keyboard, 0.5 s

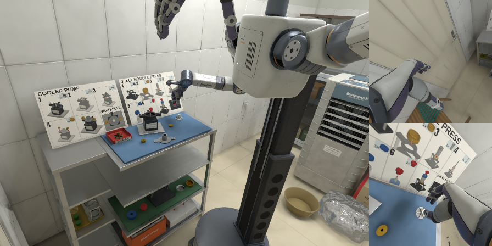R -23 545 1303, 0 100 0, -41 0 91, 21, tips 15 29 124, 24 65 125, 7 65 125, -10 40 66, -22 39 59. L 25 30 378, 0 100 0, 98 0 22, 96, tips 15 12 123, 21 -106 124, 4 -106 125, -13 -107 122, -28 -104 102. Camera 676, 3 47 88, 100 -6 0

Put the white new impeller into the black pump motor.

R> d18 f64 w16 e5
